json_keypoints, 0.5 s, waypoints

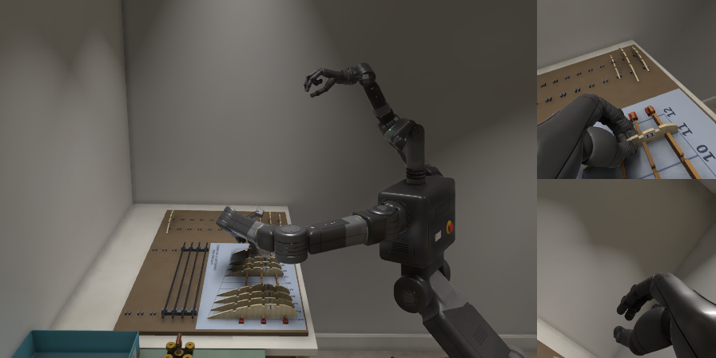R 478 46 597, 46 54 -71, 46 54 71, 14, tips 15 32 125, 23 62 125, 7 61 125, -10 40 66, -22 40 59. L 494 321 43, -24 -35 -91, -68 73 -10, 0, tips 16 -41 125, 24 -55 125, 6 -54 126, -10 -43 56, -22 -42 51. Base. Camera -537 1525 820, 60 -74 -31, -77 -64 4
{"right": {"points": [422.4, -18.6, 681.7, 469.7, 36.4, 584.6, 485.4, 55.0, 608.8], "thumb": [14.7, 31.9, 124.6], "index": [23.3, 61.6, 125.2], "middle": [6.7, 60.9, 125.1], "ring": [-9.8, 40.5, 65.7], "little": [-21.5, 39.6, 59.1]}, "left": {"points": [522.3, 362.9, 151.9, 486.8, 328.6, 42.1, 500.4, 314.1, 44.1], "thumb": [15.9, -41.2, 124.6], "index": [23.6, -55.4, 125.2], "middle": [6.5, -54.4, 125.7], "ring": [-10.1, -43.3, 55.6], "little": [-22.0, -42.1, 50.8]}, "base": [0.0, 0.0, 0.000]}

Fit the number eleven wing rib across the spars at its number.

{"right": {"points": [421.7, -18.8, 682.3, 468.9, 36.2, 585.2, 484.7, 54.9, 609.6], "thumb": [14.7, 31.9, 123.9], "index": [23.5, 62.0, 125.4], "middle": [6.7, 61.4, 125.1], "ring": [-9.9, 40.9, 65.1], "little": [-21.3, 39.5, 58.9]}, "left": {"points": [521.5, 362.7, 154.3, 486.4, 328.1, 44.4, 500.1, 313.6, 46.5], "thumb": [16.4, -61.1, 115.6], "index": [21.5, -45.3, 121.2], "middle": [5.5, -43.9, 120.2], "ring": [-10.4, -42.7, 55.7], "little": [-21.5, -41.6, 51.2]}, "base": [0.0, -0.1, 0.000]}
